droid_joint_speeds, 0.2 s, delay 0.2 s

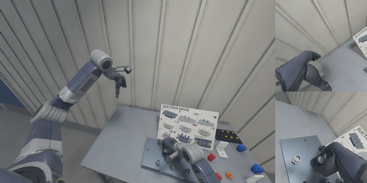R joints 57 24 -83 104 26 -68 -2, 452 -81 119, 0 1 -100, 82 57 1, 18, tips 15 23 124, 15 70 125, 7 44 64, -10 41 58, -21 41 52. L joints 44 89 -51 87 63 -99 32, 563 242 467, 0 0 -100, -100 0 0, 96, tips 15 12 123, 21 -106 124, 4 -106 125, -13 -107 122, -28 -104 102. Torso joints 735. Base. Camera 121 23 767, 82 21 -54, 25 -97 0

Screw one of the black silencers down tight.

[-1.25, 0.02, 0.63, -0.17, -1.13, -0.85, 2.05, 0.97, 0.000, 0.000, 0.000, 0.000, 0.000, 0.000, 0.000, 0.000, 0.000, 0.000, 0.000, 0.000, 0.000, 0.000, 0.000, 0.00, 0.00, 0.00, 0.00, 0.00, 0.00, 0.00, 0.00, 0.000, 0.000, 0.000, 0.000, 0.000, 0.000, 0.000, 0.000, 0.000, 0.000, 0.000, 0.000, 0.000, 0.000, 0.000, 0.001, 0.000, 0.000, 0.00]
